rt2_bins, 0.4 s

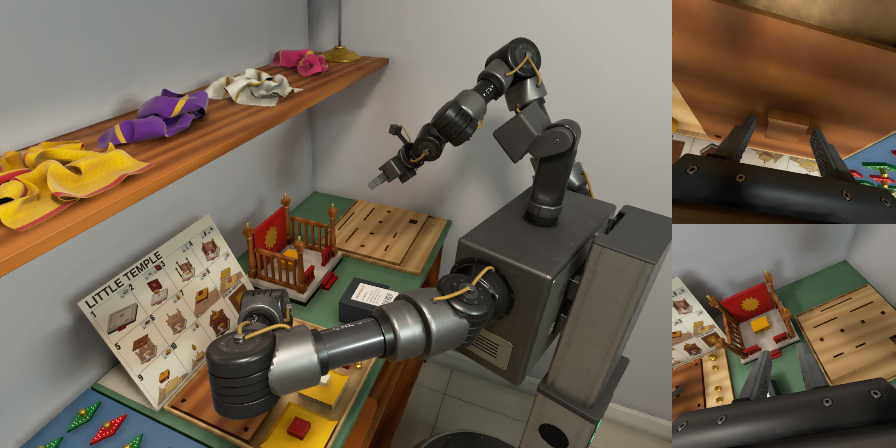R 505 -46 349, 70 8 -71, 11 -99 0, 34. L 471 471 37, 47 16 -87, -33 95 0, 72. Base. Camera -200 847 884, 60 -62 -51, -72 -69 0

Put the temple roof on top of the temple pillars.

0 128 128 128 128 128 128 176 128 128 128 128 128 128 197 128 128 128
